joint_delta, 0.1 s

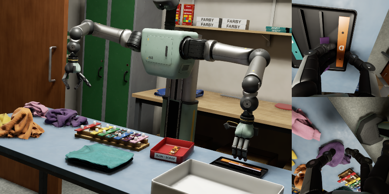R joints 119 67 -121 115 -81 8 -19, 449 -381 986, 0 0 -100, -90 43 0, 24, tips 0 -22 145, 23 102 129, 0 20 147, -23 102 129. L joints 91 96 -111 82 -69 3 86, 317 685 854, 1 0 -100, -99 -16 -1, 26, tips 0 22 145, 23 -21 146, 0 -21 146, -23 -22 146. Torso joints 756. Base. Camera 1764 1395 1380, -73 -66 -19, -68 73 8

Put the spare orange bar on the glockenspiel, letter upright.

R500500500501500500500501t500499500i500500500m500501501r500500500 L500501500501500499500487t500494498i500502500m500502500r500503499 B500500500
